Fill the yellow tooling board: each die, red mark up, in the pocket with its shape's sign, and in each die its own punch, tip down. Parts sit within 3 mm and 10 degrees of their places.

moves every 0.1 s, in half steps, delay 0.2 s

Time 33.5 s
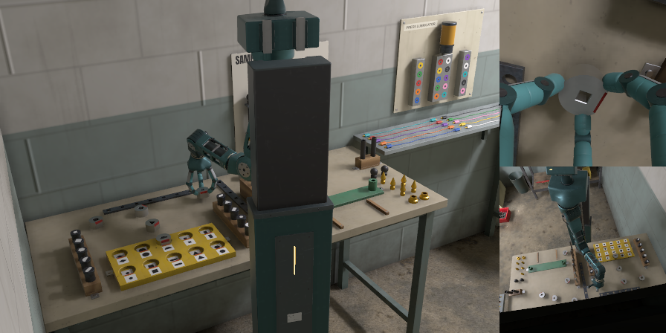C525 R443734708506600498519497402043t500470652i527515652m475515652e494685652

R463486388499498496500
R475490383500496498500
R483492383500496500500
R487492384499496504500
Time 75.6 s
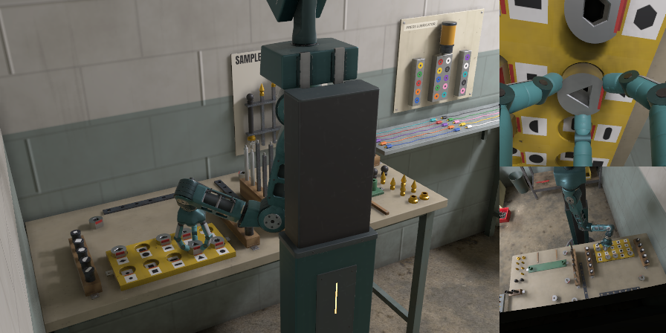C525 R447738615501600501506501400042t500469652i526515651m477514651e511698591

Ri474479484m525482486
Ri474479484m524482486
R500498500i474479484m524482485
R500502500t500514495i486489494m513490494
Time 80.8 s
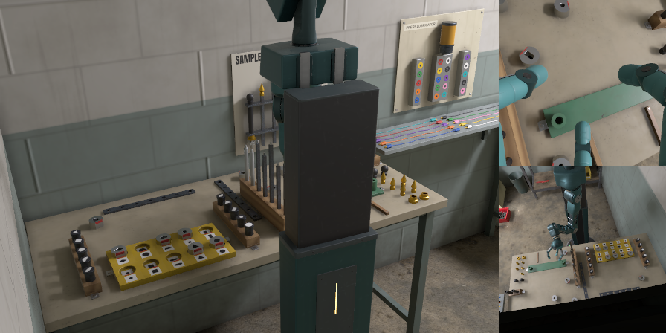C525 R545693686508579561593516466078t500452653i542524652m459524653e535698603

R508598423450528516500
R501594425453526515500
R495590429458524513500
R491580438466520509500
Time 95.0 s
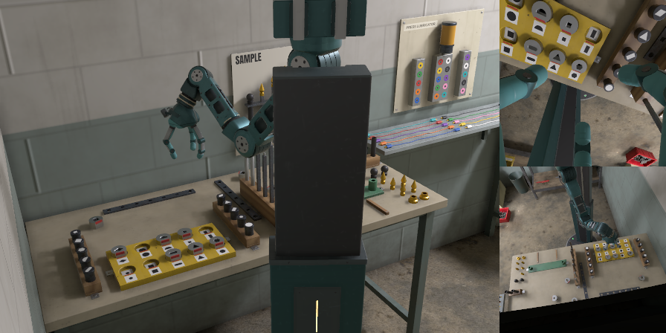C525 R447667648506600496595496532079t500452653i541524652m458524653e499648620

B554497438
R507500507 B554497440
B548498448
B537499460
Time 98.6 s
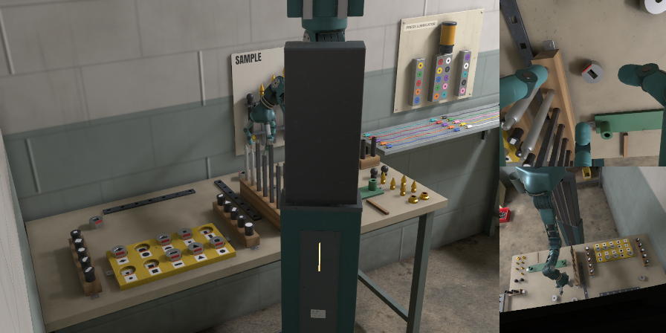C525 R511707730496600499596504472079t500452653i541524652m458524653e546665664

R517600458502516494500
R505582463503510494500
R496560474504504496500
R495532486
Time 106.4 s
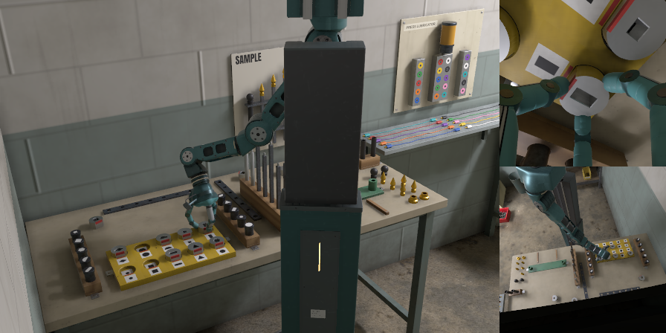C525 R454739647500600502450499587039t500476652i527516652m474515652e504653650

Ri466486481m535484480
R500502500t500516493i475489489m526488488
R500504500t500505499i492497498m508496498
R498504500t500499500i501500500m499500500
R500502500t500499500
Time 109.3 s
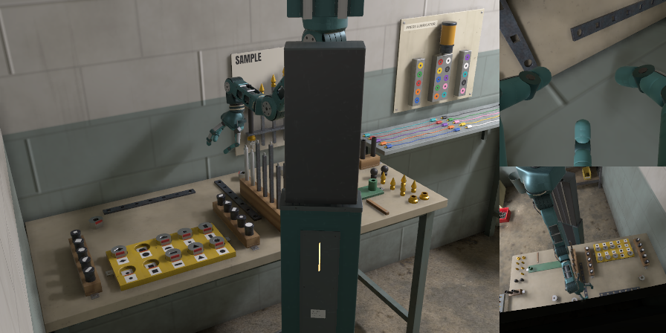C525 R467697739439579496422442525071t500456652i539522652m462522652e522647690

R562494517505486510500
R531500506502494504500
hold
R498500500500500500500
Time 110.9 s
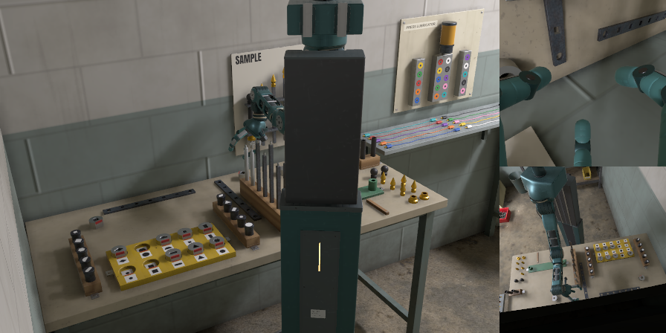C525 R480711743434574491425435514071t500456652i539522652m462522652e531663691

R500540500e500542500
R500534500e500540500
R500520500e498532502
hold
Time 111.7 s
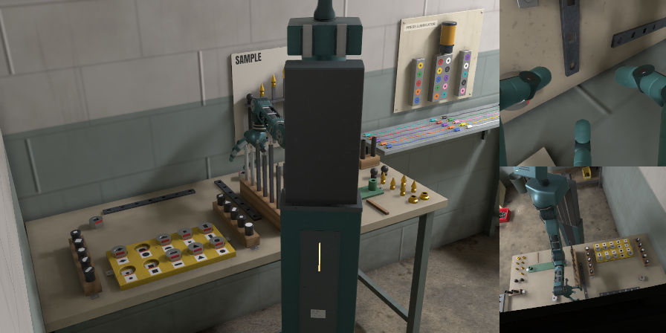C525 R480720743434574491425435514071t500456652i539522652m462522652e531674691

R524514500500502498500
R550526502498504494500
R577534504497508490500
R595540506499508484500
R601538514502504474500
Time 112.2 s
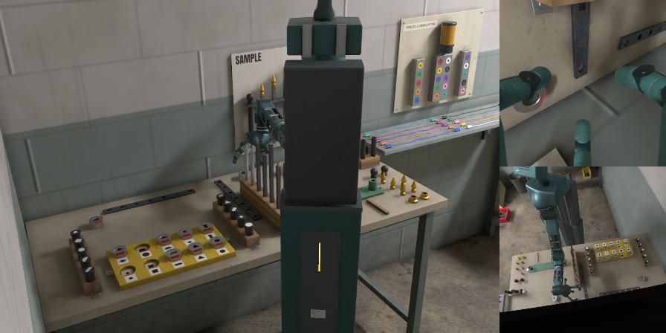C525 R487724744436576492424437517071t500456652i539522652m462522652e535676690

R600530524505498461500
R591516539510488449500
R583502551511480441500
R574492564513474443500
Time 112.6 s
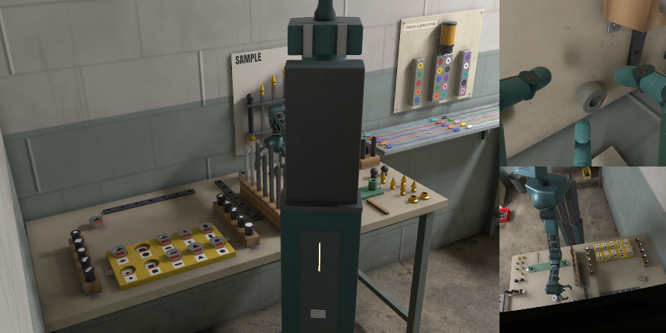C525 R510732748455589495412456516071t500456652i539522652m462522652e538675691

R564488567512470451500
R547496556509474463500
R530508542508482475500
R514508523
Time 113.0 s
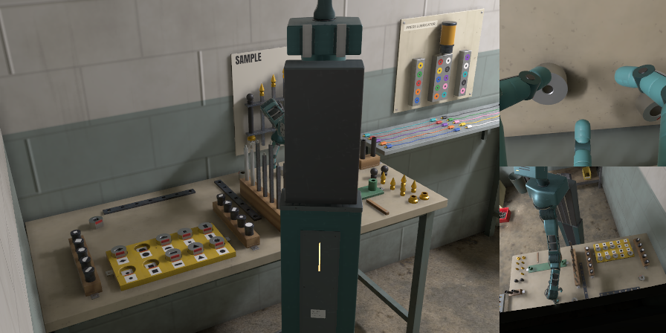C525 R527731761492600498400492495071t500456652i538522652m462522652e533667700

hold
hold
R498500500
hold
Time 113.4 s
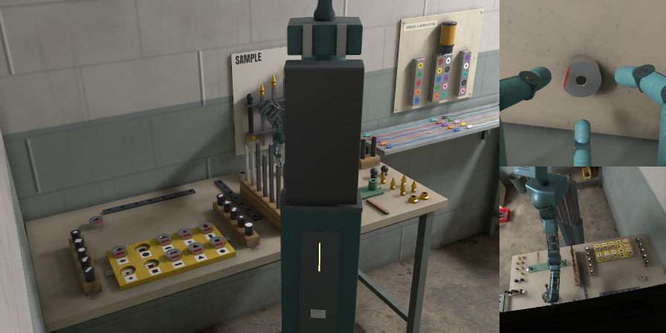C525 R530732765499600500401499490071t500456652i539522652m462522652e533665702

Rt500502500i498499500m502499500
R500510500t500505500i496498500m504497500
R502520500
R502528500500500498500t500505500i496498500m504497500
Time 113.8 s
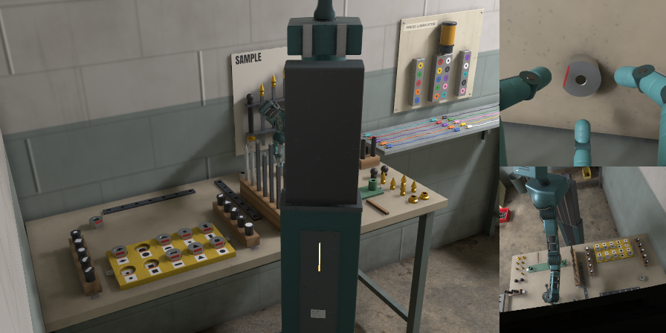C525 R530733765499600500401499490068t500458652i537521652m463521653e532665702

R500532502t500505500i496498500m504497500
R500530502i496498500m504497500
R500522500t500504500i496498500m505497500
R500512500t500504500i496498500m504497500
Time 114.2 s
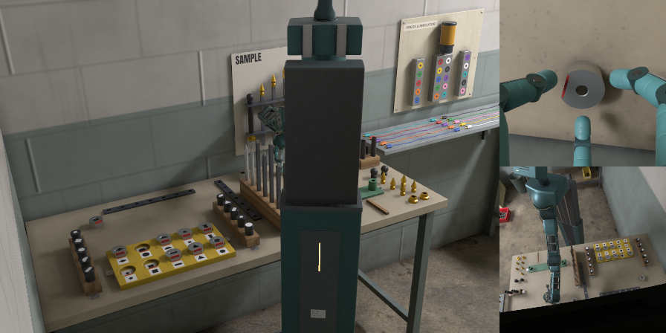C525 R530740766500600500401500490055t500465652i532519652m469518653e532662704

Rt500504500i496498500m504497500
Rt500504500i496498500m504497500
Rt500504500i496498500m504497500
Rt500504500i496498500m501500500
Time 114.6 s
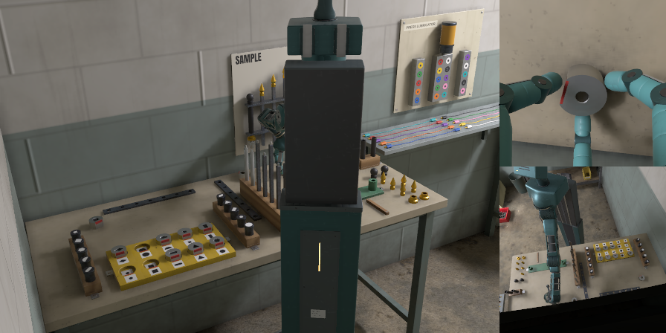C525 R530741766500600500401500490047t500469652i528516652m473516653e531661705

Rt500504500i501500500
Rt500504499i494496498m508495497
Rt500514495i481489492m521488491
Rt500522489i470483484m531482482
Rt500524488i468482482m533481480
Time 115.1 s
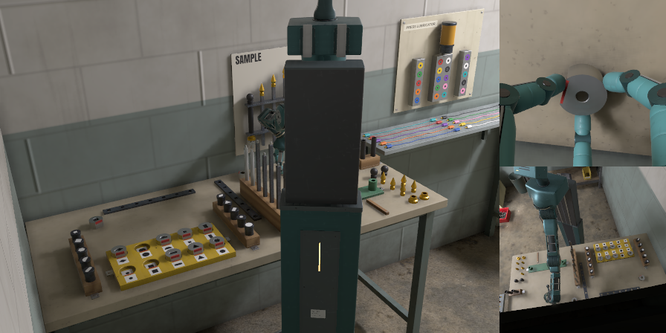C525 R530741766500600500401500490041t500473652i527515652m475515652e531661705

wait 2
R500498500m531482481
R500494500
R500488498500500502500
R498476494503508508500
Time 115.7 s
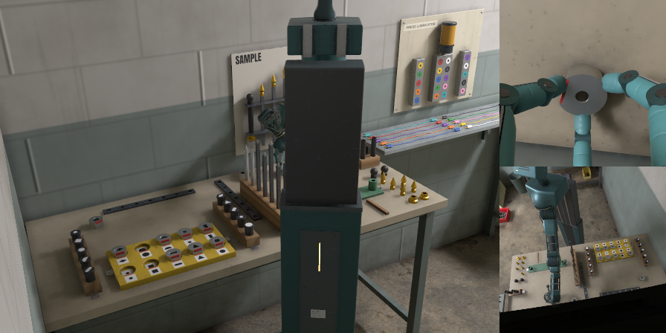C525 R530741765500600500401500490040t500474652i526515652m476514652e531661705

R493464489503518516500
R482456479507528532500
R474454474512538547500
R466452473515544555500
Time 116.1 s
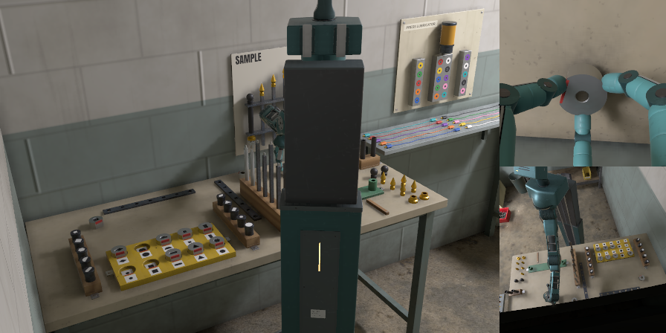C525 R528736764491600502400491499040t500474652i526515652m476514652e536669698

R458448479515544559500
R453440484515542561500
R447432486515542561500
R445420484513542561500
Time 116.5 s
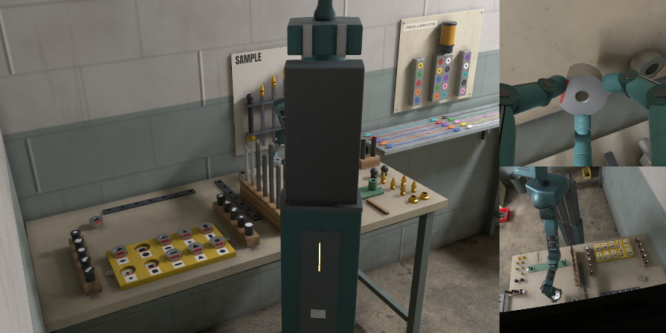C525 R519725759455587522417451525040t500474652i526515652m476514652e543680686

R445410484509540561500
R446400482505538562500
R448392480501536560500
R452388478494532555500
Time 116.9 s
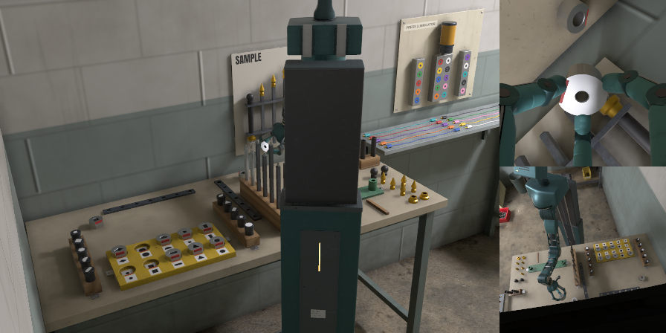C525 R506707756433558546457419540040t500474652i526515652m476514652e547686676

R456386478492528551500
R458384479488524547500
R460384479486520545500i469483482m532483482
R466386479485518541500i469483482m532483482
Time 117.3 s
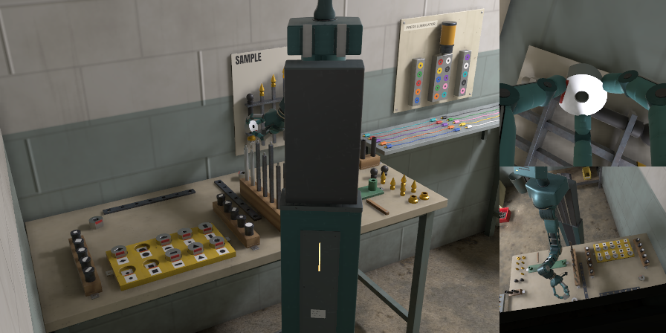C525 R496682752428532562502413549040t500474652i526515652m476514652e546687674

R470392478485516537500i469483482m532483482
R478412480486510529500i469483482m532483482
R487436485490506521500i469483482m532483482
R493466491495502512500i469483482m532483482
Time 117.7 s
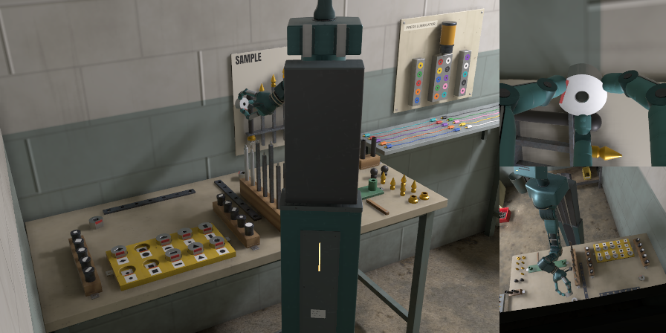C525 R488656747430519568535426557039t500474652i526515652m476514652e544684679

R498490496498500504500i469483482m532483482
Ri469483482m532483482
Ri469483482m532483482
R500498500i469483482m532484482 B499500499
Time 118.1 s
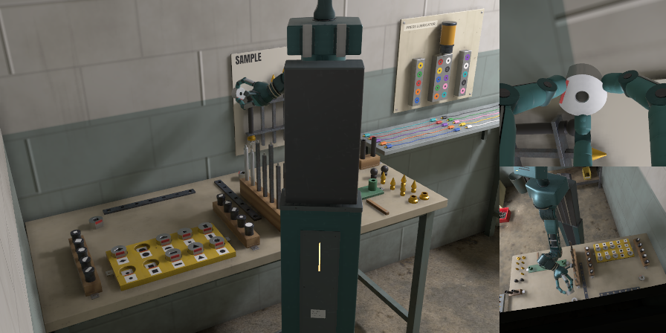C525 R487651746429517569539429558039t500474652i526515652m476514652e543683680

Ri469483482m532484482 B492500491
Ri469483482m532484482 B480500477
R503496494i468483482m532484482 B466501461
R503492488502500502500i468483482m532484482 B454502447
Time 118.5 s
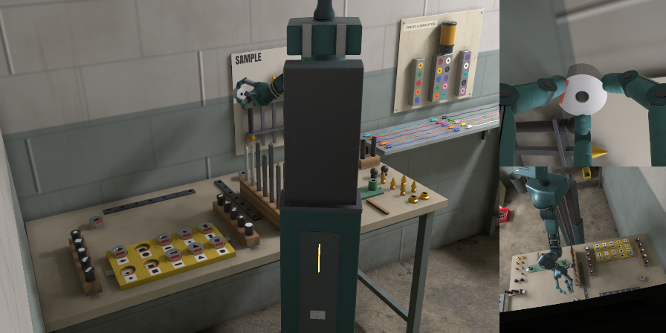C525 R492652744432518571542429557039t500474652i526515652m476514652e544683677

R502492486i468483482m532484482 B446503438
Ri468483482m532484482 B442504433
R500498498i468483482m532484482 B441504433
R499500504500502500500i468483482m532484482 B444503439
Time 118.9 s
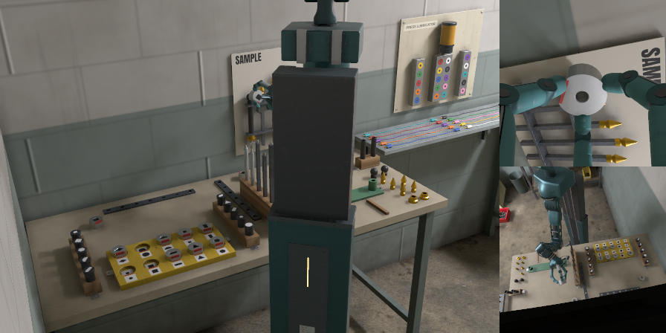C525 R509651730445517582551429549039t500474652i526515652m476514652e550683655

Ri468483482m532484482 B452503447
Ri468483482m532484482 B462502457
Ri468483482m532484482 B475501473
R501502506i468483482m532484482 B489501490
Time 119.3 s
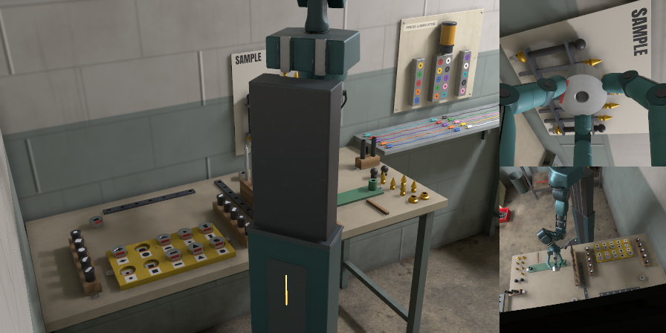C525 R524651713461517591559429538039t500474652i526515652m476514652e551683633

R499504507500498500500i468483482m532484482 B492501505
Ri468483482m532484482 B483500521
R498498501500500500500i468483482m532484482 B469500536
R489490486i468483482m532484482 B456499549
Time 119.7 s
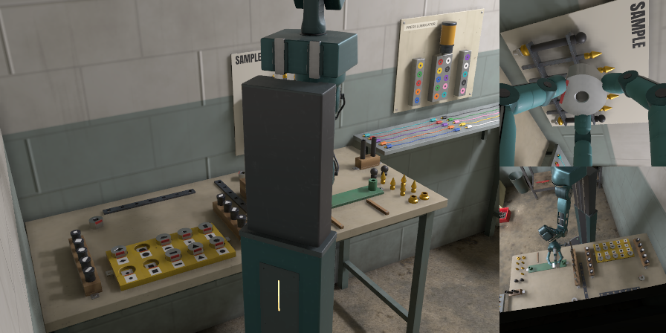C525 R521652711459517590558429540039t500474652i526515652m476514652e548683627

Ri468483482m532484482 B447498559
Ri468483482m532484482 B441497565
R501498497i468483482m532484482 B440497566
Ri468483482m532484482 B442497565
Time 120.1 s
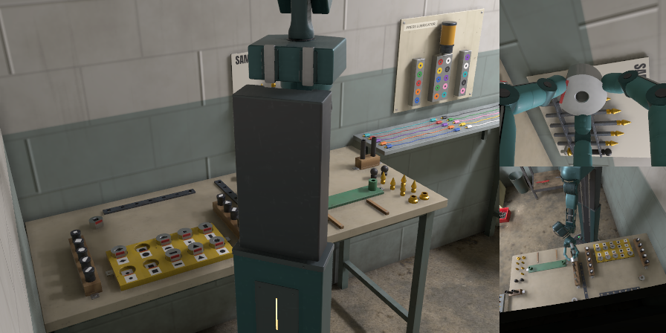C525 R483651681443517581550429550039t500474652i526515652m476514652e529683609

Ri468483482m532484482 B447497560
Ri468483482m532484482 B454497551
Ri468483482m532484482 B465498538
Ri468483482m532484482 B479499523
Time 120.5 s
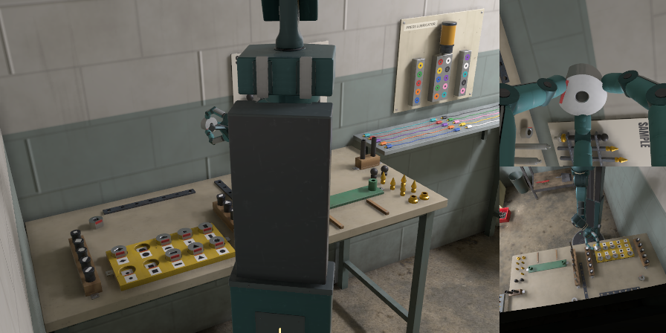C525 R456651650431517570541429557039t500474652i526515652m476514652e513683587

R507502509i468483482m532485482 B493499509
R509502513i468483482m532485482 B506499507
Ri468483482m532485482 B517500516
Ri468484482m532485482 B528500531
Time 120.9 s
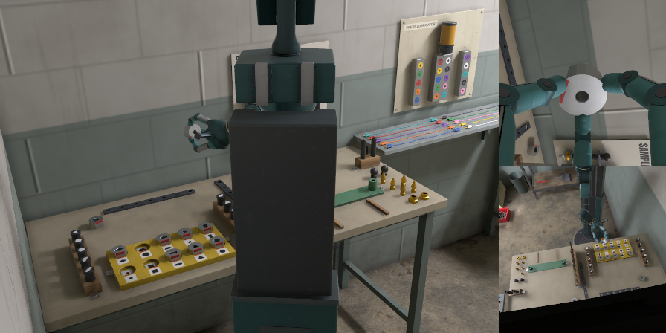C525 R452651647428517567538429559039t500474652i526515652m476514652e509683582

Ri468484481m532485482 B537501542
R494500502i468484481m532485482 B546502553
Ri468484481m532485482 B553502562
R498502504i468484482m532485482 B560503567
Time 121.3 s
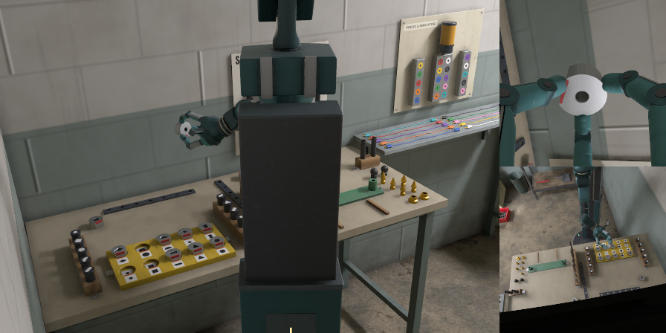C525 R438651652421517558531429563039t500474652i526515652m476514652e503683596

Ri468484482m532485482 B564504572
Ri468484482m532485482 B566504575
Ri468484481m532485482 B566504575
Ri468484481m532485482 B564505574
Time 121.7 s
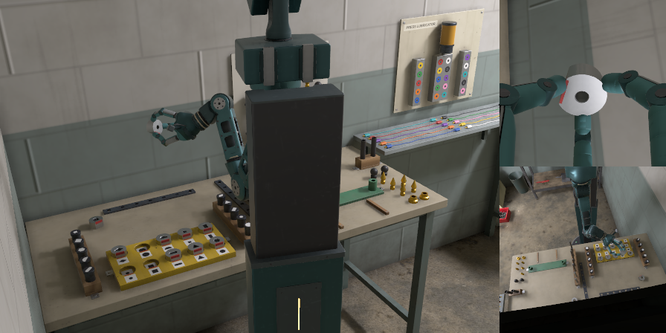C525 R409651662409517538515429569039t500474652i526515652m476514652e488683619

Ri468484481m532485482 B561504571
Ri468484481m532485482 B556504563
Ri468484481m532485482 B550503556
Ri468484481m532485482 B542502546
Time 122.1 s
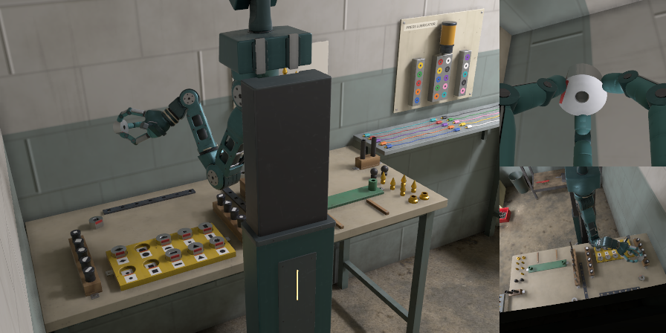C525 R385652663404517520502429571039t500474652i526515652m476514652e468683637

R505496496i468484481m532485482 B532502535
Ri468484481m532485482 B522501524
R506494494i468484481m532485482 B511501511
R507494497i468484481m532485482
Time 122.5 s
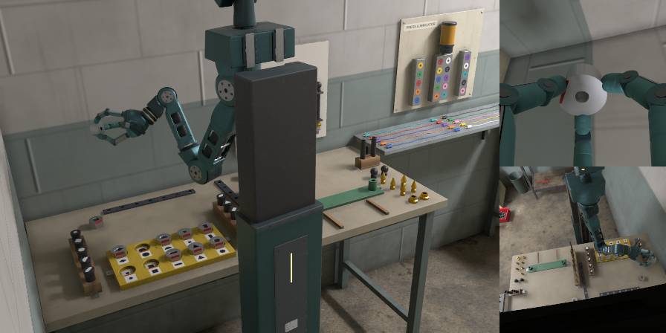C525 R370652662402517508493429570039t500474652i526515652m476514652e456683646

Ri468484481m532485482
Ri468484481m532485482
Ri468484481m532485482
Ri468484481m532485482
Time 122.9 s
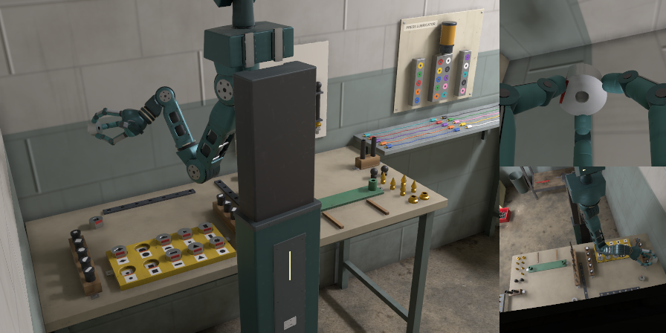C525 R371651661402517508494429570039t500474652i526515652m476514652e455683646

Ri468484481m532485482
Ri468484481m532485482
Ri468484481m532485482
Ri468484481m532485482
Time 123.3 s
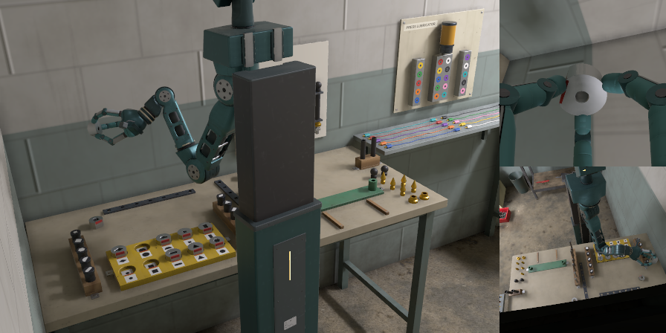C525 R370651661402517508494429570039t500474652i526515652m476514652e455683646

Ri468484481m532485482 B500500500
R500516490495502494500i468484481m532485482
R497540473486504485500i468484481m532486482
R498566454478508475500i468484481m532486482
